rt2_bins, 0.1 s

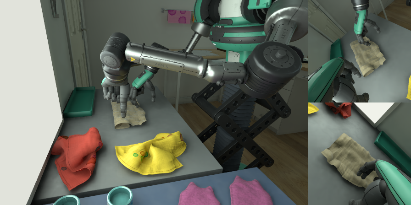R 420 -23 772, -21 -2 -98, 98 4 -21, 58, tips 15 11 124, 24 84 125, 6 84 125, -10 40 66, -22 39 60. L 529 175 836, -1 0 -100, -1 100 0, 25, tips 15 -19 124, 15 -74 125, 6 -43 74, -10 -40 66, -21 -39 59. Base. Camera 562 718 1089, -22 -89 -39, -97 23 2

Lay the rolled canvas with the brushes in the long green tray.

0 133 128 128 128 125 127 99 128 128 128 128 128 128 128 128 128 128 128 128 128 128 128 128 128 128 128 128 128 189 128 128 128 128 128 128 128 128 128 128 128 128 128 128 128 128 128 128
